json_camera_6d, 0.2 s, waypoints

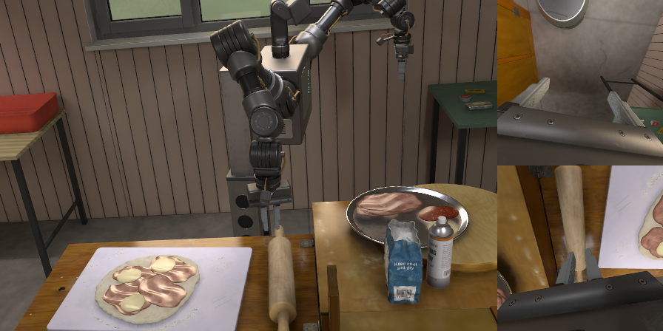R 60 159 1484, 8 90 43, -99 12 -8, 19. L 607 -372 2219, 9 90 43, 20 -44 88, 110. Base. Camera 978, -9 -90 -43
{"right": {"position": [0.060, 0.159, 1.484], "rotation": [0.122, 0.423, -0.898, -0.989, 0.123, -0.076], "gripper": 0.019}, "left": {"position": [0.607, -0.372, 2.219], "rotation": [-0.975, -0.007, 0.220, 0.201, -0.438, 0.876], "gripper": 0.110}, "base": [0.000, 0.000, 0.000]}

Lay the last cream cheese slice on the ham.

{"right": {"position": [0.146, 0.147, 1.466], "rotation": [0.266, 0.394, -0.880, -0.960, 0.190, -0.205], "gripper": 0.019}, "left": {"position": [0.607, -0.372, 2.219], "rotation": [-0.975, -0.008, 0.220, 0.201, -0.437, 0.877], "gripper": 0.110}, "base": [0.000, 0.000, 0.000]}
